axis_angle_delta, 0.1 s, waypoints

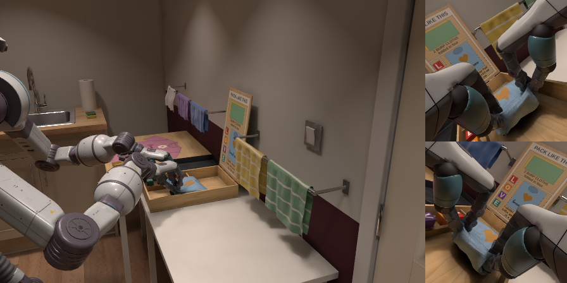R 708 199 885, 33 25 -91, 75 52 41, 0, tips 22 45 153, 29 64 155, 5 62 154. L 685 292 887, 41 -7 -91, -89 16 -42, 0, tips 20 -45 154, 26 -65 155, 6 -64 154. Base. Camera 693 -1215 1543, 12 94 -31, 99 -13 -1

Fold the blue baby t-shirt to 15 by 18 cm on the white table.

right position: -0.8 -0.1 -0.2; rotation: -0.02 -0.99 0.16 0.4; thumb: 0.3 2.8 -1.1; index: 0.0 -2.2 -1.0; middle: 0.1 -0.9 -0.5
left position: -0.8 -0.1 -0.2; rotation: -0.43 0.91 0.01 1.5; thumb: 0.4 -3.0 -1.2; index: 0.3 2.3 -1.0; middle: 0.1 1.0 -0.5
base: 0.0 0.0 0.0
